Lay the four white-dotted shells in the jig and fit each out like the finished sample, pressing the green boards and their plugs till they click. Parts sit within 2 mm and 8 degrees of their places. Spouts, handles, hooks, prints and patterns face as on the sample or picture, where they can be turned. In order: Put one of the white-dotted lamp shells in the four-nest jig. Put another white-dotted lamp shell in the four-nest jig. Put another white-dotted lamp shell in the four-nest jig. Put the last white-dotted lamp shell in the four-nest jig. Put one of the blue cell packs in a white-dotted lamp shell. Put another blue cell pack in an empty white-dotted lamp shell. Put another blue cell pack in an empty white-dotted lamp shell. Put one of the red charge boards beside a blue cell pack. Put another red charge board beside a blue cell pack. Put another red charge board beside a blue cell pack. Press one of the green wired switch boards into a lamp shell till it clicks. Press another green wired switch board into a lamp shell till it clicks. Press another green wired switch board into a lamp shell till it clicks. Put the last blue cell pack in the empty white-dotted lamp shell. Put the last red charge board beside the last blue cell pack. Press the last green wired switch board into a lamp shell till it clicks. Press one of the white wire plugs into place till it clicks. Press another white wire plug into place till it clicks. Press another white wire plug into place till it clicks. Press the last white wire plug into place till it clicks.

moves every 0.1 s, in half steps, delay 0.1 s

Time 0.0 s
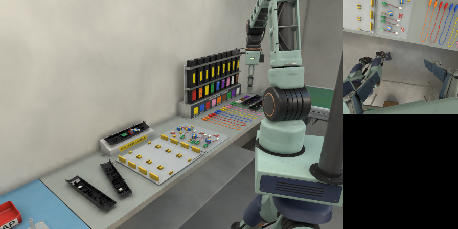C522 R593586541500600500531500595138e585481460

hold
B500499499
B500495498
B500490496
B499485493
B499481490
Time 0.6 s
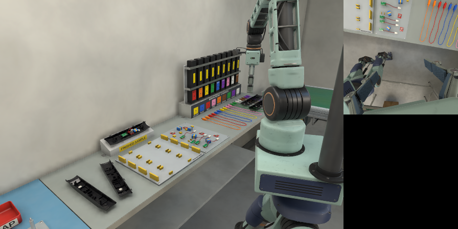C522 R595586543500600500532500595138e586481464

B499477488
B498473487
B498470486
B498468484
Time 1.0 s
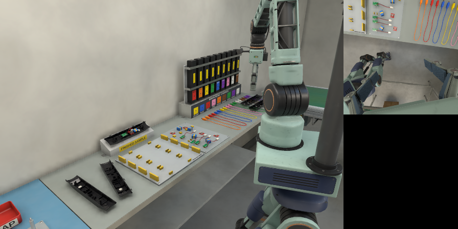C522 R603586553500600500535500594138e592481475

B498465483
B498463482
B498463482
B498463482
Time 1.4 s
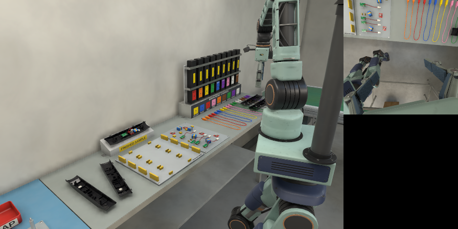C522 R615586567500600500540500592138e600481489

B498464482
B498464482
B498466483
B498468485
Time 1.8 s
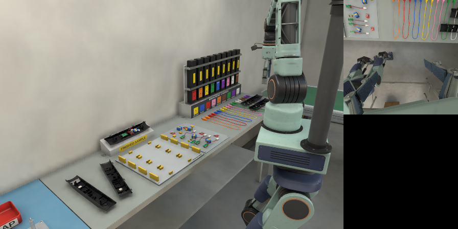C522 R629586580500600500545500589138e609481503

B498471486
B498475487
B499478489
B499481491
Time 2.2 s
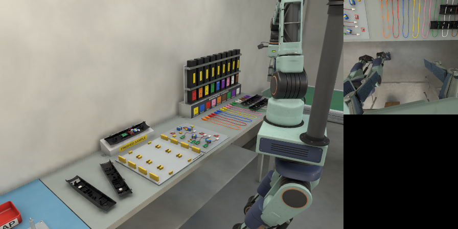C522 R640586590500600500549500587138e616481514

B499486494
B499492496
B500497498
B501498498
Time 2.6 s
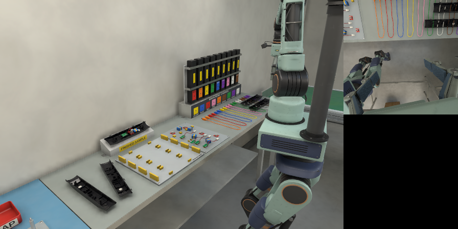C522 R644586594500600500550500587138e619481517

B501494497
B502489495
B502484493
B503480490
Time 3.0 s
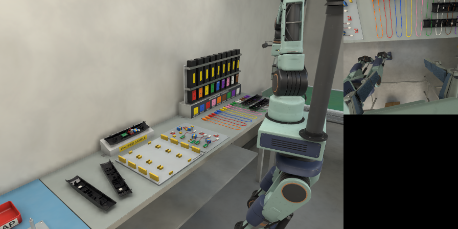C522 R647586596500600500551500586138e621481521

B504476488
B505472486
B505469485
B505466483
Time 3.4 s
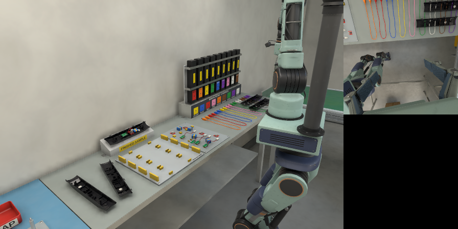C522 R655586606500600500554500584138e627481532

B505464482
B506463481
B506463482
B505464482
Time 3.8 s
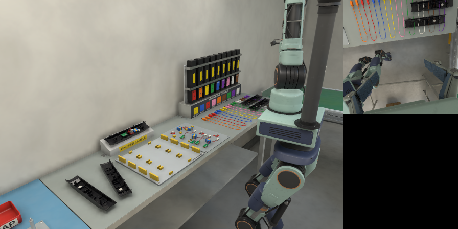C522 R667586619500600500559500581138e635481547

B505463482
B505465482
B506467483
B505469484
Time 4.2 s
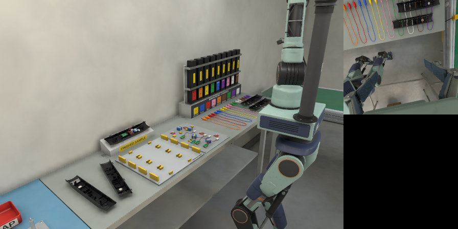C522 R681586631500600500563500578138e644481560

B504472486
B504475488
B503480490
B503485492
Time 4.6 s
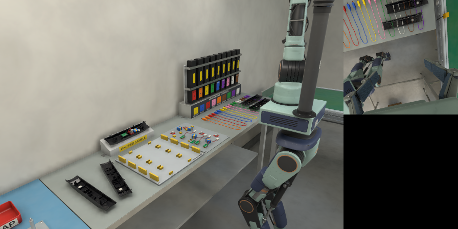C522 R691586639500600500566500575138e651481569

B502489494
B501493497
hold
hold
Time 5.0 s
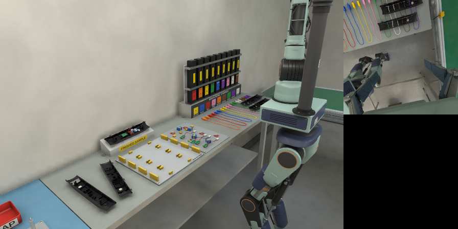C522 R695586642500600500567500574138e653481572

hold
hold
hold
R500502500
R500510500e500510500
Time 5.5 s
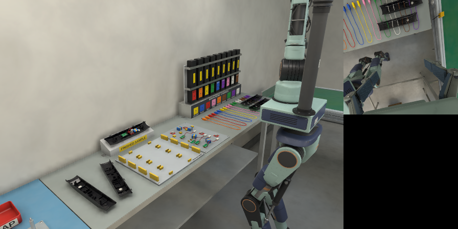C522 R694586642500600500567500574138e653481572

R500522500e500522500
R500534500e500534500
R500544500e501540503
R500552500e501542503
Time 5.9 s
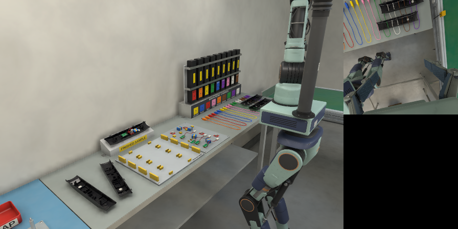C522 R694592642500600500567500574138e653487573

R500546500e502542501
R500542500e500542500
R500542500e500542500
R500542500e500542500
